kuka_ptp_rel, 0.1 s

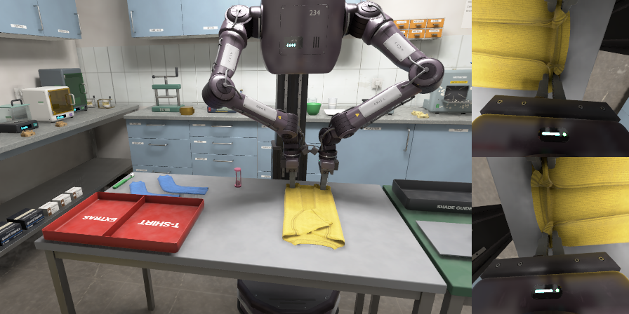R joints 42 16 -120 97 -44 -51 79, 138 -15 17, 1 6 -100, 99 -14 0, 7. L joints 47 32 -125 105 -33 -46 49, 156 103 17, -1 -6 -100, -99 14 0, 8. Torso joints 931. Base. Camera 1246 -194 509, -95 -4 -32, -4 100 -2

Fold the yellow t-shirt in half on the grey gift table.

R: PTP_REL {A1 1.33, A2 -0.78, A3 -1.11, A4 0.84, A5 -0.68, A6 0.42, A7 2.26}
R: GRIP(6.3)
L: PTP_REL {A1 0.15, A2 0.23, A3 0.25, A4 0.72, A5 -0.64, A6 -0.37, A7 0.43}
L: GRIP(6.6)
